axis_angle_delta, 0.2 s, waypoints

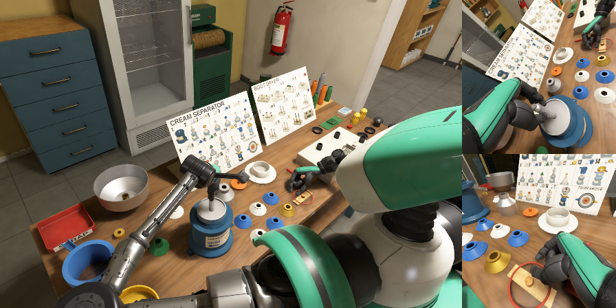R 544 -176 744, -37 53 -76, 82 57 0, 6, tips 16 32 124, 15 61 125, 6 43 75, -10 40 66, -22 40 59. L 453 214 961, 2 -4 -100, -89 45 -3, 11, tips 15 -32 124, 24 -57 126, 6 -59 125, -10 -43 56, -22 -42 51. Camera -80 401 1586, 70 -31 -64, -36 -93 6

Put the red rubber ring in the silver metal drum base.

right position: 0.0 0.0 0.1; rotation: -0.90 -0.28 0.34 0.1; gripper: 0.0; thumb: -0.1 0.5 0.0; index: 0.1 -0.4 0.0; middle: 0.0 0.0 0.0; ring: 0.1 0.0 -0.1; little: 0.0 0.0 0.0
left position: 0.1 0.0 0.2; gripper: 1.2; thumb: 0.0 0.1 0.0; index: 0.0 -0.1 0.0; middle: 0.0 -0.1 0.0; ring: 0.0 0.1 0.0; little: 0.1 0.1 0.1
